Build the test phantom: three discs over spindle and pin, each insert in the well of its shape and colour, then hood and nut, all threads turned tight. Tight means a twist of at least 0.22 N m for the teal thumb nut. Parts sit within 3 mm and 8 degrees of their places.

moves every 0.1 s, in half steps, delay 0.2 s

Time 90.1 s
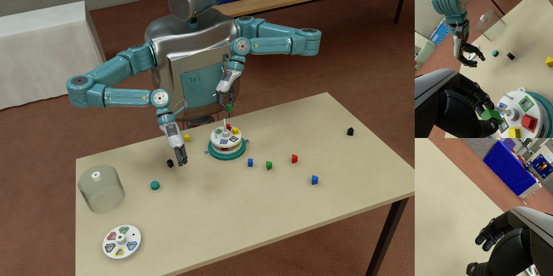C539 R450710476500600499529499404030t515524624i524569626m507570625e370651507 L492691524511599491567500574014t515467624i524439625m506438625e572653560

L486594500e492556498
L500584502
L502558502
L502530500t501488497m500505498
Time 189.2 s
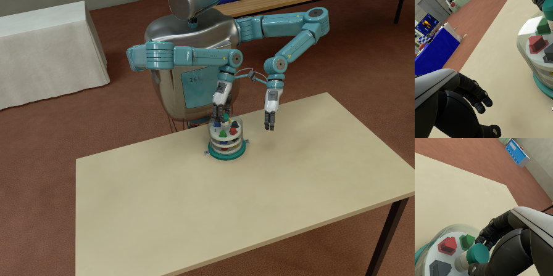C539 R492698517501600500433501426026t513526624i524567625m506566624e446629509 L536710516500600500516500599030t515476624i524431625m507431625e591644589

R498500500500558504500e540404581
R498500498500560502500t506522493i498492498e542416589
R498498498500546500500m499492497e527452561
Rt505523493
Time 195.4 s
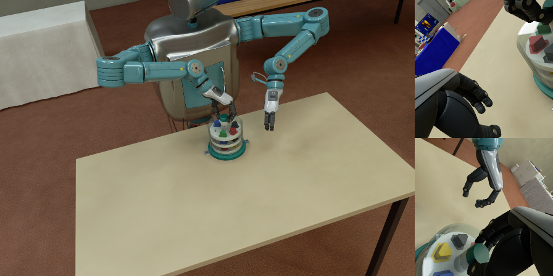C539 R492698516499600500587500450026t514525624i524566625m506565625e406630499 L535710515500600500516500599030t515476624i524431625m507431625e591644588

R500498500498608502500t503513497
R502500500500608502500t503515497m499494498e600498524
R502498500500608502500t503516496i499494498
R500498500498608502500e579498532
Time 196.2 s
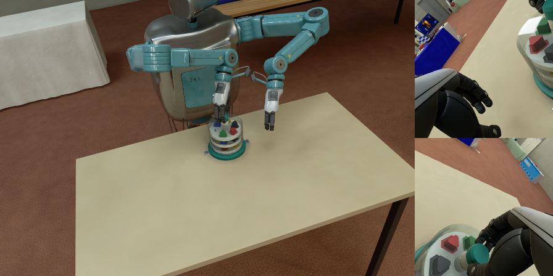C539 R492698516500600500445500416026t514524624i524566625m506565625e445627509 L536710516500600500516500599030t515476624i524431625m507431625e591644588

R500498500500552502500t504517496e525468530
R498500500502552502500e531412567
R498498500502556502500t504515497m500494498e538408585
R500498498500552500500e535440573
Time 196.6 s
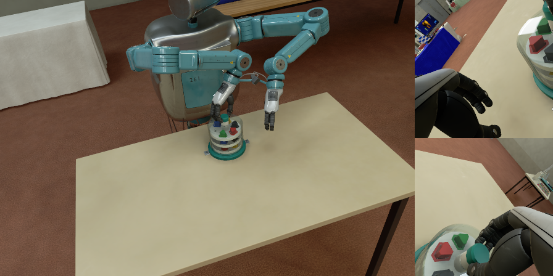C539 R492698517500600500415500447026t514525624i524566625m506565625e451622515 L536710515500600500516500599030t515476624i524431625m507431625e591643589

R500498498500532500500i499495499
Rt504514497e508492514
Ri499496499m501495498
Rt504513497
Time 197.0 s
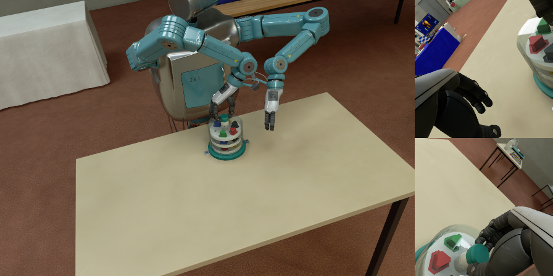C539 R492698517500600500404500473026t514524625i523566625m505565625e456614525 L536710516500600500516500599030t515476624i524431625m507431625e591644589

Rt502509498i500497499m500497499
Rt500502500i500499500m499499500
R500498498500498500500t500499500i500501500m499500500
R500498500502496500500t500499500i500502500m500501500e498504494
R500498500502494500500t501499500i500502500m500502500e496506490
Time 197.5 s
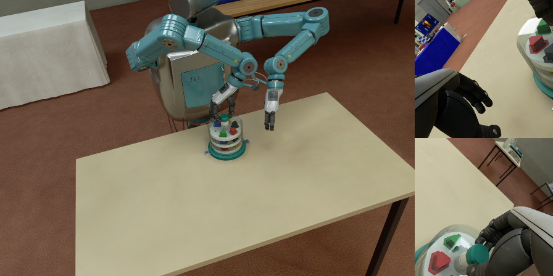C539 R492698517500600500404500473027t514523625i523566625m506565625e456614525 L536710516500600500516500599030t515476624i524431625m507431625e591644589

R500500500502492502500t501498500i500503500m500503500e496508490
R500500502502482502500t501495499i500506500m500509499e494508488
R500500502502460500500e482514474
R500500500500434500500t501499500m501505500e469522457
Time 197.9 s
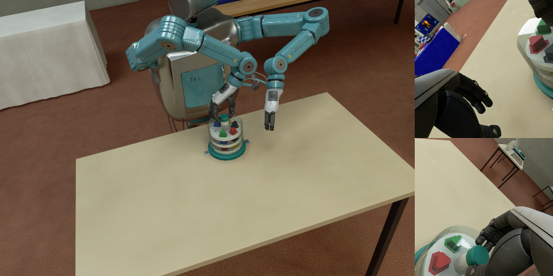C539 R492698516500600500405500468034t514520625i523570625m505568625e454615523 L536710515500600500516500599030t515476624i524431625m507431625e591644588

R500502500500412500500i500502500e457538441
R502500500500400500500e451534445
R502500498500396498500t500501500
R502500498500396498500
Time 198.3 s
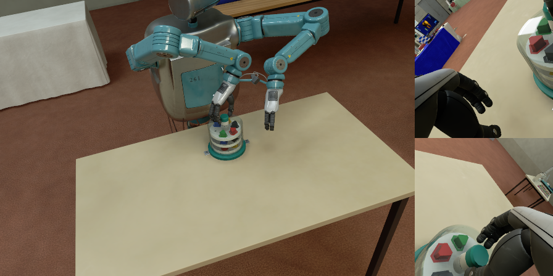C539 R492698516499600500434500425042t515518624i523574625m506575625e446621513 L536710515500600500516500599030t515476624i524431625m507431625e591644589

R502498500500396500500
R502500500500394500500e420492474
R502500500500394500500
R500500500502394500500
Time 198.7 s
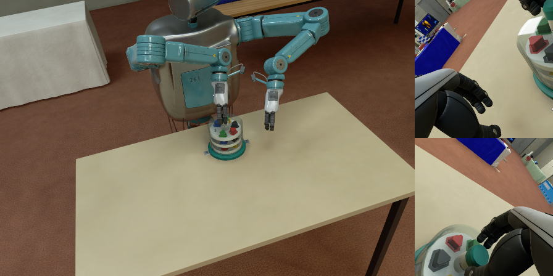C539 R492698516500600500505500400041t515519624i523575625m506575625e432620507 L536710516500600500516500599030t515476624i524431625m507431625e591644589

R500502500502396500500e396520476
R500502500502396500500
R502500500502400500500e418516492
R500500500502408498500
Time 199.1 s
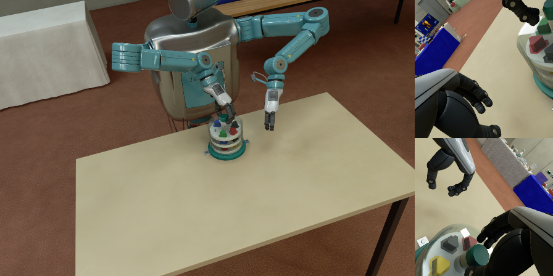C539 R492698516499600500573501432041t515519624i523575625m506575625e411623502 L536710515500600500516500599030t515476624i524431625m507431625e591644589

R500500500502418498500
R502500498502426498500
R504498496500430498500e484542486
R502498498500428500500e489590472
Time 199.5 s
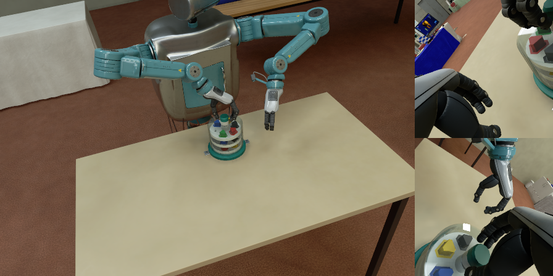C539 R492698517499600500599501490041t515519624i523575625m506575625e402626501 L536710515500600500516500599030t515476624i524431625m507431625e591644589

R498500500500422500500e501610470
R498502500500416500500
R500502500500406500500
R500500502500402500500
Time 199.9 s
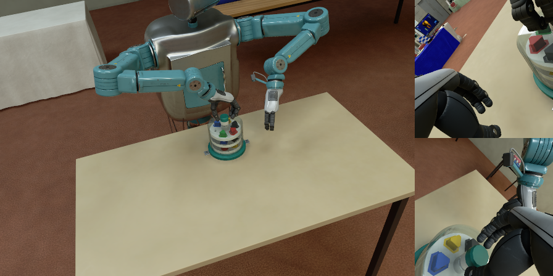C539 R492698517499600500593501536041t515519624i523575625m506575625e401640497 L536710515500600500516500599030t515476624i524431625m507431625e591644588

R500500502500416500500
R500500500500440500500
R500500500500468500500e530500501
R500500500
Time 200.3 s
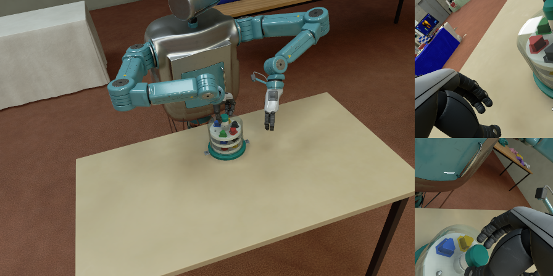C539 R492698517500600500548500588041t515519624i523575625m506575625e414652495 L536710515500600500516500599030t515476624i524431625m507431625e591644588

hold
hold
Rt500504500i500497500m500496500
R500502500500502500500t500505500i500491500m500495500
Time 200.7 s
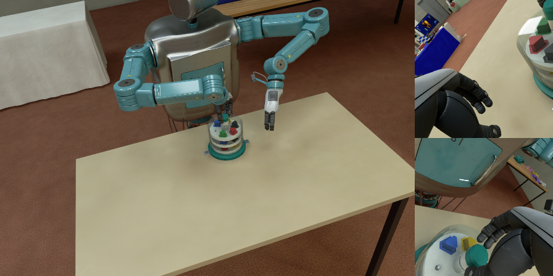C539 R492698517500600500540500592041t515519624i523575625m506575625e415651495 L536710515500600500516500599030t515476624i524431625m507431625e591644589

R500502500500504500500t500505500i500496500m500495500
R500500500500506502500t500501500i500496500m500495500
R500500500500508500500i500499500m500498500
R500500502500514500500t501508498i500497499m500498499
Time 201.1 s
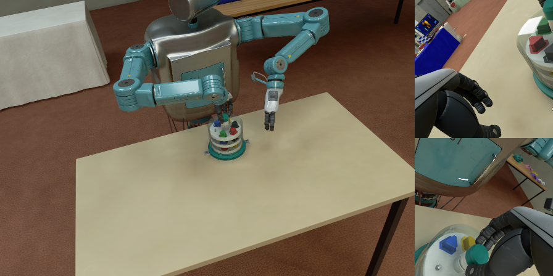C539 R492698517500600500542500591032t515522625i523569625m506570625e415651495 L536710515500600500516500599030t515476624i524431625m507431625e591644589

R500500500500536500500t501518495i499493498m500494497
R500500500500560500500t502519495i499492498
R502500500498580500500t503519495i499492498m500494498e440464507
R502500500498592500500t504522493i499490497m500492497
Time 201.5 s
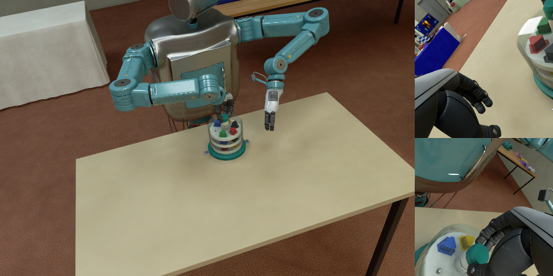C539 R492698517499600500564500577027t514525624i523567625m506567624e409650495 L536710515500600500516500599030t515476624i524431625m507431625e591644589

R502498500500590498500t504525492i499488497m499491497e456434515
R500498500502584498500t504528490i498487496m499490496
R502500500500578500500
R500500500500576500500t504527491e504470506
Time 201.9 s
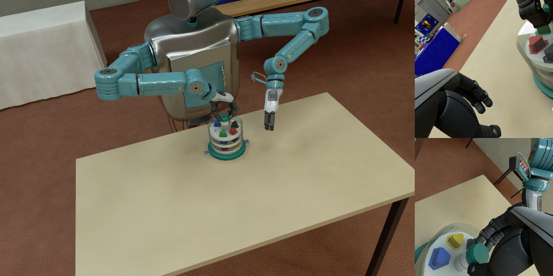C539 R492698516499600500597501524025t514526624i524566625m506566624e400637498 L535710515500600500516500599030t515476624i524431625m507431625e591644588

R500500500500576500500t504525492i499488497m500491497
R502500498500582500500t504523493i499489497m500492497
R502500498500590500500t504522493m500493497
R502500498500600500500t504520494i498491497m500494498
